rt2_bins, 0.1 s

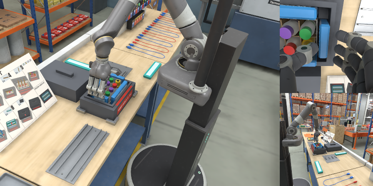R 373 339 152, -1 7 -100, -24 97 7, 32, tips 0 -29 176, 30 26 178, 0 27 178, -30 27 179. Base. Camera -308 1117 965, 39 -69 -61, -81 -57 12

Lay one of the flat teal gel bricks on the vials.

0 128 124 136 128 128 126 193 128 125 128 128 131 128 128 131 128 128 131 128 128 128 128
